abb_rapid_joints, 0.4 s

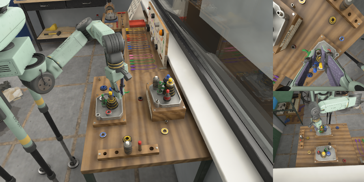R joints -48 110 70 117 63 97 -20, 600 -111 170, 1 0 -100, -82 -57 -1, 17. Torso joints 618. Base. Camera 602 -745 708, 9 76 -65, 99 -15 -3
MoveAbsJ [-47.7,110.1,69.7,117.2,63.2,97.3,-19.8], vmax, fine, tool0;
g_MoveTo 16.5;
Set_torso [617.9];
Set_base [0.0,0.0,0.0];

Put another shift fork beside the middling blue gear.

MoveAbsJ [-59.1,105.7,58.1,128.7,57.1,102.9,-7.2], vmax, fine, tool0;
g_MoveTo 10.2;
Set_base [-0.1,0.0,0.0];
